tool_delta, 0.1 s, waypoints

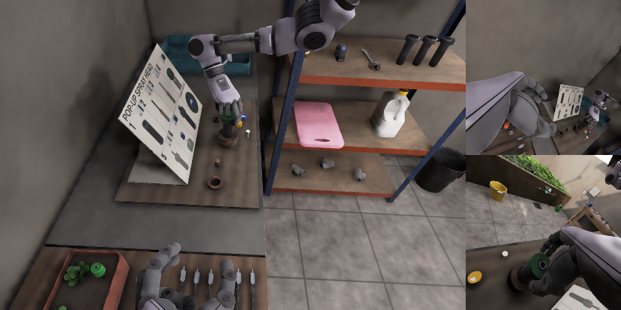R 10 572 723, -1 100 -1, 62 0 -79, 61, tips 15 8 124, 24 85 125, 5 85 125, -11 40 66, -27 38 59. L -29 333 129, 19 42 89, 98 0 -21, 52, tips 15 -14 125, 23 -80 126, 5 -81 125, -11 -40 66, -27 -37 60. Base. Camera 1563, 3 73 68, 100 -4 0

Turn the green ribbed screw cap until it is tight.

R500500501500500502493t500504500i499496500m500497500r500500500l500500500 L500500500500499500501t500501500i500500500m500500500r500500500l500500500 B500500500
